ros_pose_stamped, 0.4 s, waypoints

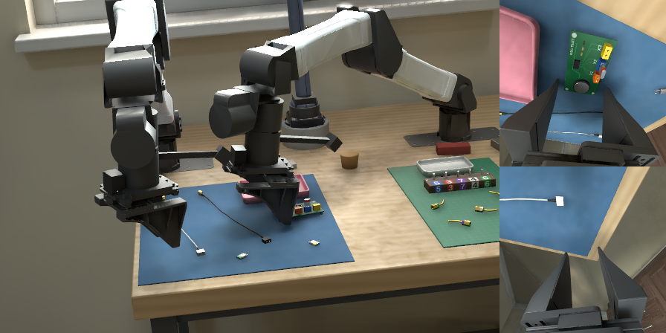R 502 -291 865, 5 -9 -99, 88 48 0, 44. L 352 -102 815, 3 -15 -99, 99 16 0, 68. Camera 1590 -248 1398, -93 7 -37, 11 99 -7
right_pose: {position: {x: 0.5024, y: -0.2911, z: 0.8654}, orientation: {x: 0.510, y: 0.859, z: -0.025, w: 0.044}}
right_gripper: {position: 0.0440}
left_pose: {position: {x: 0.3521, y: -0.1021, z: 0.8148}, orientation: {x: 0.647, y: 0.759, z: -0.048, w: 0.058}}
left_gripper: {position: 0.0680}

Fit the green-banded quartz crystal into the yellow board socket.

right_pose: {position: {x: 0.5021, y: -0.2908, z: 0.8653}, orientation: {x: 0.513, y: 0.857, z: -0.023, w: 0.044}}
left_pose: {position: {x: 0.3501, y: -0.0996, z: 0.8149}, orientation: {x: 0.647, y: 0.759, z: -0.049, w: 0.059}}
left_gripper: {position: 0.0350}
